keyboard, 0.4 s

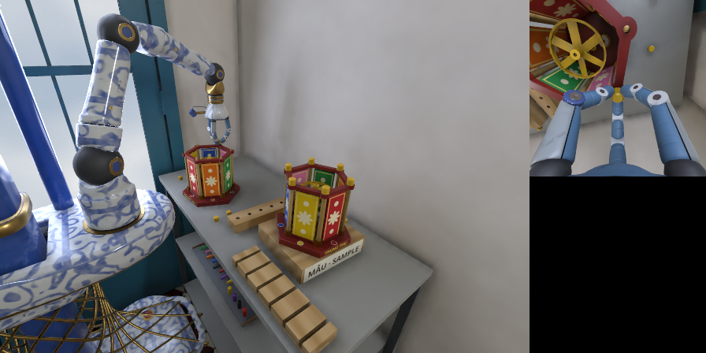R -183 343 989, 0 100 0, 18 0 98, 13, tips 0 -14 146, 12 6 146, -13 7 146. Base. Camera 542, 1 46 89, 100 -2 0

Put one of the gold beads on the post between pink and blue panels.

> f3 x1 thumb 0 -9 4 index 11 6 5 middle -12 5 6
